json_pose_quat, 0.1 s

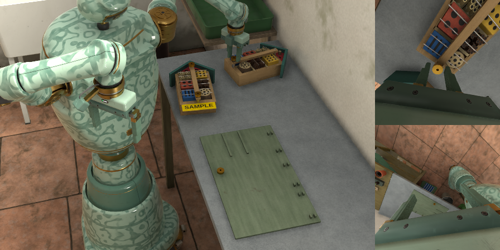R 440 -261 455, -1 0 -100, -96 -26 1, 110. L 122 579 106, 0 0 -100, 100 3 0, 35. Base. Camera 1196 -760 1262, -53 52 -67, 71 70 -2
{"right": {"position": [0.440, -0.261, 0.455], "rotation": [0.001, 0.795, -0.606, -0.003], "gripper": 0.110}, "left": {"position": [0.122, 0.579, 0.106], "rotation": [0.003, -0.698, -0.716, 0.001], "gripper": 0.035}, "base": [0.000, 0.000, 0.000]}

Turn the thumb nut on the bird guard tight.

{"right": {"position": [0.440, -0.261, 0.456]}, "left": {"position": [0.121, 0.579, 0.107], "rotation": [-0.001, -0.519, -0.855, -0.001]}}
